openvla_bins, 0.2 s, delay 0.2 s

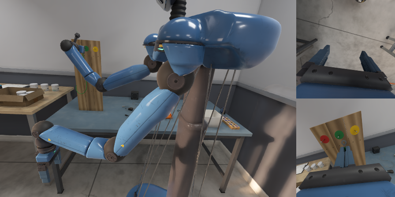R -513 -379 1073, -4 -23 97, 99 15 7, 6. L -453 340 649, -7 94 34, 12 34 -93, 94. Base. Camera 1412, 7 -94 -34

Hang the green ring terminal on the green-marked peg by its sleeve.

124 126 132 128 128 123 1 128 128 128 128 128 128 255 128 128 128
